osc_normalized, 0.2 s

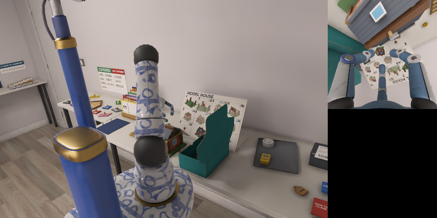R 498 321 1015, 47 -11 -87, 83 40 39, 41, tips 0 -29 147, 24 14 147, -25 14 147. Base. Camera -365 -490 1548, 67 64 -38, 66 -75 -10

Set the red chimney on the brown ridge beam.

[0.120, -0.071, -0.013, 0.115, 0.037, -0.341, 0.43, 0.000, 0.000, 0.000, 0.000, 0.000, 0.000, 0.000, 0.000, 0.000, 0.000, 0.000, 0.000]
